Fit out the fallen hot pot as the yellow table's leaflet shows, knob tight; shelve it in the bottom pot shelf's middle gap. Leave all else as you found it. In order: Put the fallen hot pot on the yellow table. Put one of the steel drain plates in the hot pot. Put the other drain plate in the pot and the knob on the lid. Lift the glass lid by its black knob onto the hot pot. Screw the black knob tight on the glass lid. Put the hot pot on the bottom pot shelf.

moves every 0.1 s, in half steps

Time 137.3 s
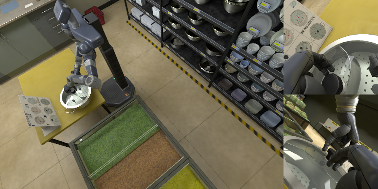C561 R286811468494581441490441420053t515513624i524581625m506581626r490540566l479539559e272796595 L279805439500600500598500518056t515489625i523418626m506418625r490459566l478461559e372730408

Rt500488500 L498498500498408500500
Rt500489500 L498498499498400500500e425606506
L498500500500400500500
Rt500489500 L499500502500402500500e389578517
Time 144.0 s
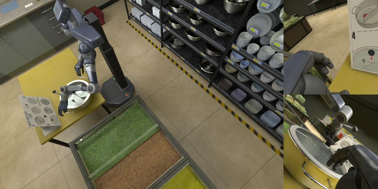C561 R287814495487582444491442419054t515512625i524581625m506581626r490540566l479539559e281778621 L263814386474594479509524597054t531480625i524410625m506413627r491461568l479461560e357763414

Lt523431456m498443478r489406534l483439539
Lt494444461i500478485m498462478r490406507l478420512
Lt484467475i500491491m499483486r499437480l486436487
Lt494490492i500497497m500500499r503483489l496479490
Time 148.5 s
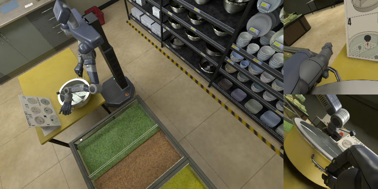C561 R286816489486582444490443418000t515545623i524549624m505544622r490540559l479540553e280783616 L265825389473594481510523597000t554400578i522443590m505443588r487446586l470448577e359769418

Ri494481490m499488491l500501498 Ll501501499e493492496
Rt506538476 Li501502498m500501498r500501498
Rr499501499l500501499 L501488504496500499500m500501498
Ri494480489l500501499 Lr500501499
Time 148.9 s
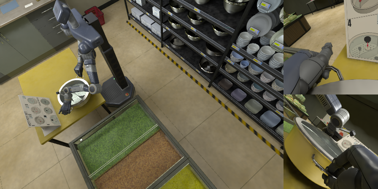C561 R286816489486582445490443418000t516545623i523550625m505543621r490541557l478541552e279783616 L265825389473594481510523597000t554400578i523445589m505445586r488448583l471448577e359769417

Rr500501499 Lr500501499
Rr500502499 Lm500501499 B500499498
B499499495
Rt505538476 B498498492
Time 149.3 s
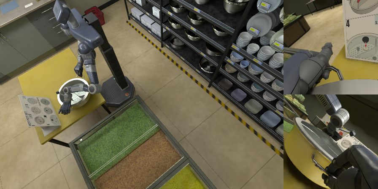C561 R286816489486582445490443418000t516545623i524549625m505543621r490543556l478542551e280783616 L264825390473594481511523597000t554400578i523445589m505445585r488449583l471448577e358769417

B496496488
Lm500500499 B495495484
B495494480
B494493476
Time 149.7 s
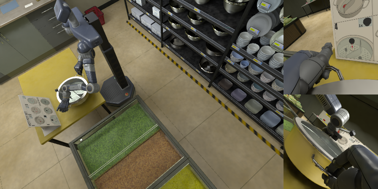C561 R284816496483582445485443419000t516545623i524549625m505543621r490543556l478542551e284783622 L256825398472594482516523596000t554400578i523445589m505445584r488449583l471448577e353769419

B493492473
B492491470
Lt501501500 B491490466
B490489462
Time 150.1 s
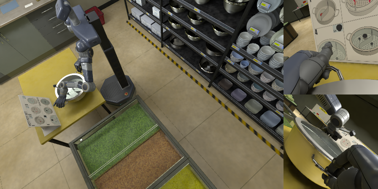C561 R281816506478582447477443421000t516545623i524549625m505543621r490543556l478542551e293783631 L244825412470594485525523594000t555400578i523445589m505445584r488449583l471448577e343769423

B489489459
Lt501501501 B488488456
Lt501500501 B488486453
B487485450
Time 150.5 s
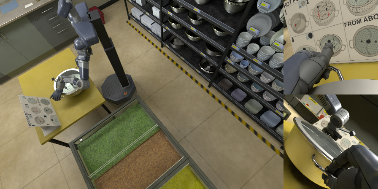C561 R279816520472582450468443424000t516545623i524549625m505543621r490543556l478542551e308783644 L231825430469594489536523590000t556401578i523445589m505445584r488449583l471448577e329769431

Rt505538477 Lt501500500 B486485447
B485484444
B484483441
B483483438
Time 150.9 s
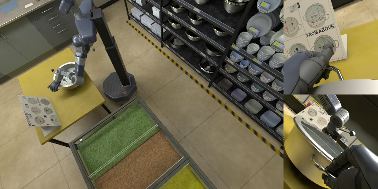C561 R279816542463582457454443432000t516545623i524549625m505543621r490543556l478542551e328783656 L214825463467594495553523582000t557401578i523445589m505445584r488449583l471448577e312769443

B482482436
B482481433
Ri493480489 B481481431
B480480429
